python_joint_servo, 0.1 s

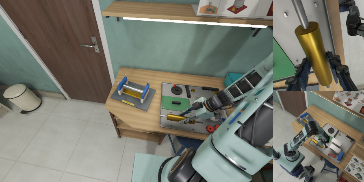R joints 39 35 7 126 32 36 31, 359 -90 83, 3 43 -90, -100 5 -1, 39. Torso joints 405. Base. Camera -3 145 737, 63 9 -77, 14 -99 0
arm.servo_j([0.683, 0.614, 0.116, 2.193, 0.553, 0.637, 0.546])
arm.gripper.move(0.039)
torso.move(0.405)
base.move(0.000, 0.000, 0.000)

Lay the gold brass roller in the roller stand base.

arm.servo_j([0.590, 0.494, 0.138, 2.243, 0.588, 0.661, 0.672])
arm.gripper.move(0.029)
